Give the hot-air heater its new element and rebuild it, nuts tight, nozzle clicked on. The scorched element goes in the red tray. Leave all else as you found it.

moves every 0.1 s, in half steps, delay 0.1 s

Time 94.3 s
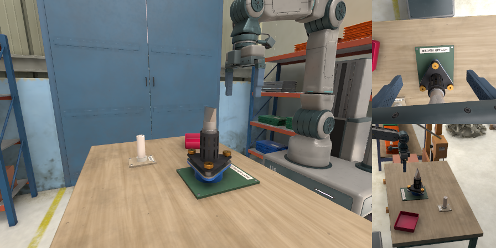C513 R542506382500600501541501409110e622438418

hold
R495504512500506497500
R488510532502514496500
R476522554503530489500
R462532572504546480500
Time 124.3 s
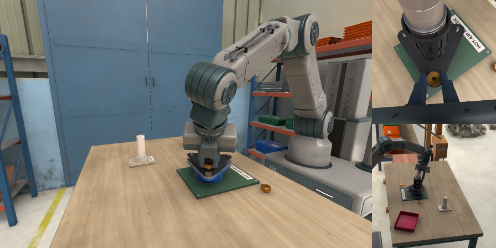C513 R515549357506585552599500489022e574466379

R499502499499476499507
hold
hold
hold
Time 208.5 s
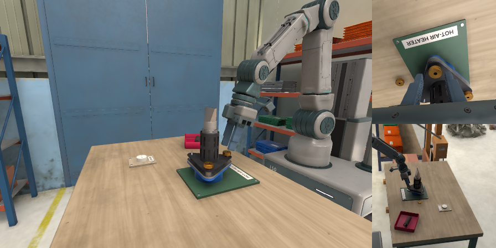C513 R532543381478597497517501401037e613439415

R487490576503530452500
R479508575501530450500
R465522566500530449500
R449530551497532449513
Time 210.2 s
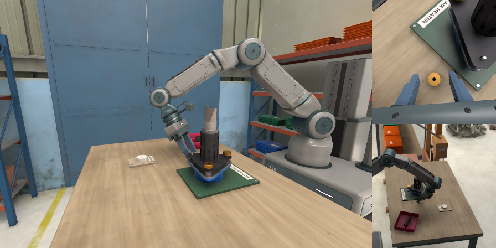C513 R506560401549586484468500405050e556469417

R500528500
R500524500
R501512499
R500504500
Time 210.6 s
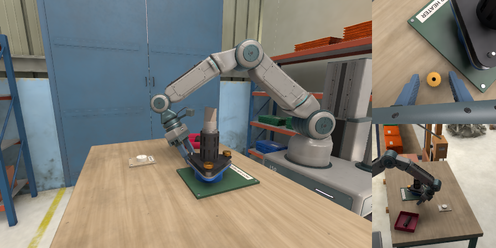C513 R507565401549586484469500405050e555471417

hold
R500500500500500500468
R500500500
hold
hold
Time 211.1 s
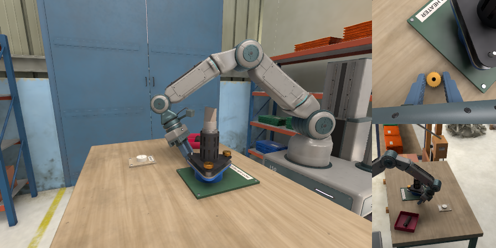C513 R507565401549586484468500405023e554471417

hold
hold
R500484500
R501464499500498500500
R500440492500496500500
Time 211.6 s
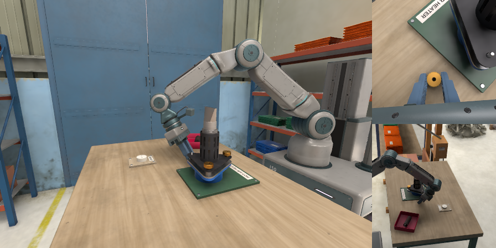C513 R506563401549586484469500405023e555471417

R500426479500496500500
R498424456500496500500
R499434436500496500500
R498460429
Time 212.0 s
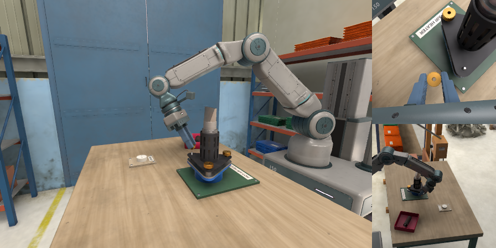C513 R506548394549586485471500404023e559467415

R498482435
R500502455
R500512473
R499510490
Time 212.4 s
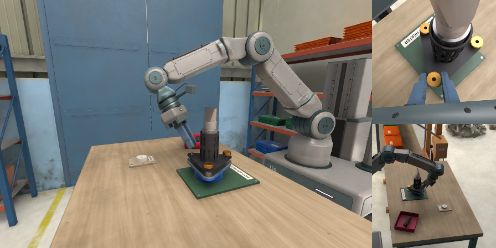C513 R506546382549586486472500404023e559467410

R500504497
hold
hold
R499502501
R499506501500502500500
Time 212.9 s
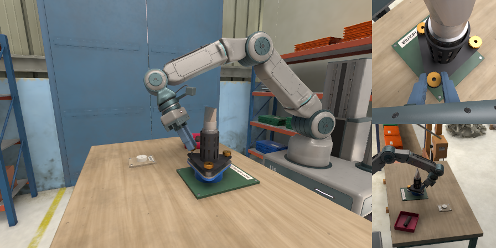C513 R506546382549586486472500404023e559468409

R500508500500514500500
R500508500500526500500
R500506500500532500500
R500508500500532500500
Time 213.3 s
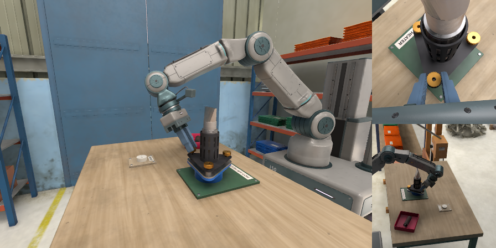C513 R506548382548586481463500407023e559467410

R501504499499520499500
R501502499500506500510
R501502499500500500505
hold
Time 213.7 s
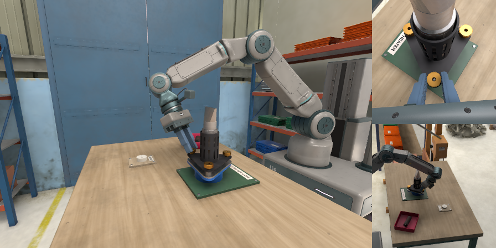C513 R506549382544586474449500414031e560465411

hold
R500500500500498500500
R496500496500490500500
R495502488500482500500
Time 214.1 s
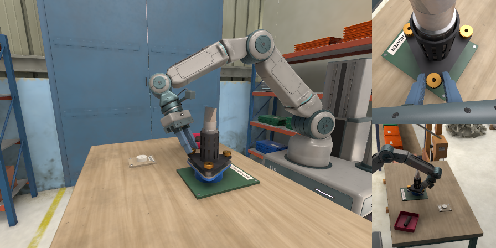C513 R506549381545586475451500413028e560466411

R511502485500480500500
R525502483499480501500
R524502497
R511502515
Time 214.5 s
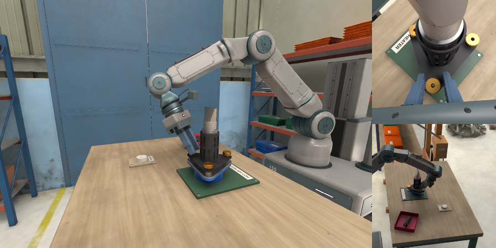C513 R509549380548586481463500407029e560466410

R473502530
R447500528
R451500511501500499500
R482500489
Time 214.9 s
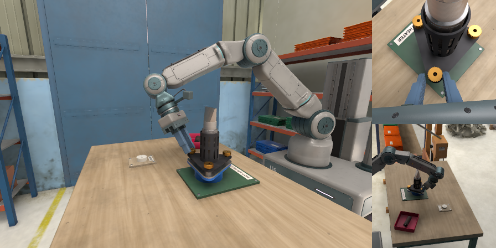C513 R503549384548586481464500407028e557469411

R527500470
R554500473
R547500487
R518498511
